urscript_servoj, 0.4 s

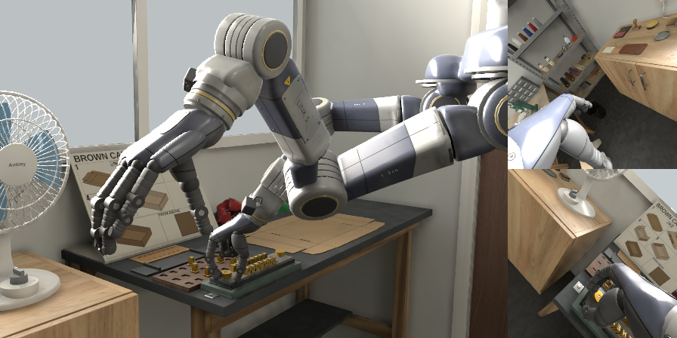R joints 10 83 -111 83 46 -73 105, 538 -16 47, 0 1 -100, 96 -27 0, 30, tips 15 25 124, 24 69 125, 8 70 125, -10 41 66, -22 39 59. L joints -4 70 48 90 -47 -95 -22, 522 458 263, 0 0 -100, -77 -64 0, 96, tips 15 12 123, 21 -106 124, 4 -106 125, -13 -107 122, -28 -104 102. Torso joints 570. Base. Camera 338 976 406, 14 -98 -13, -99 -15 1
servoj([0.1718, 1.4499, -1.9361, 1.4507, 0.8058, -1.2742, 1.8249]) # right
rq_move(176) # right
set_thumb([0.015, 0.025, 0.124]) # right
set_index([0.024, 0.069, 0.125]) # right
set_middle([0.008, 0.070, 0.125]) # right
set_ring([-0.010, 0.041, 0.066]) # right
set_little([-0.022, 0.039, 0.059]) # right
servoj([-0.0692, 1.2202, 0.8366, 1.5630, -0.8163, -1.6562, -0.3814]) # left
rq_move(0) # left
set_thumb([0.015, 0.012, 0.123]) # left
set_index([0.021, -0.106, 0.124]) # left
set_middle([0.004, -0.106, 0.125]) # left
set_ring([-0.013, -0.107, 0.122]) # left
set_little([-0.028, -0.104, 0.102]) # left
set_torso([0.570])
set_base([0.000, 0.000, 0.0000])

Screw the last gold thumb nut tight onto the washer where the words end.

servoj([0.2093, 1.4491, -1.9379, 1.4425, 0.8050, -1.2626, 1.7925]) # right
rq_move(180) # right
set_thumb([0.015, 0.024, 0.124]) # right
set_index([0.023, 0.068, 0.125]) # right
set_middle([0.006, 0.067, 0.124]) # right
set_ring([-0.010, 0.041, 0.065]) # right
set_little([-0.021, 0.039, 0.060]) # right
servoj([-0.0667, 1.2205, 0.8378, 1.5610, -0.8149, -1.6555, -0.3824]) # left
set_base([0.000, 0.000, -0.0025])
